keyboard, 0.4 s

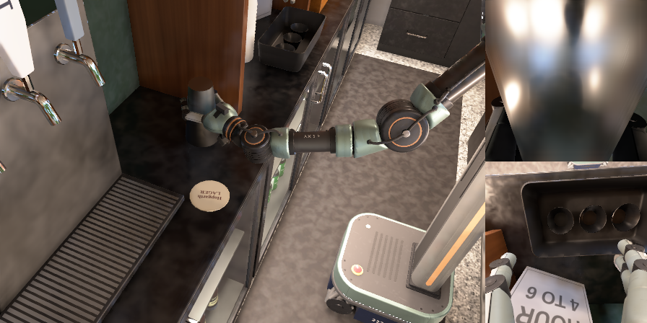R 213 601 1408, 0 100 0, -39 0 -92, 126, tips 0 -75 146, 12 74 147, -12 74 147. L -99 668 873, -71 1 70, -70 1 -71, 17, tips 0 20 143, 12 -16 143, -12 -13 143. Camera 783, 4 71 70, 100 -5 0

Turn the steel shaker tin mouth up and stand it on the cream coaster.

L> d6 r25 s55 i10 q5 l8 x15
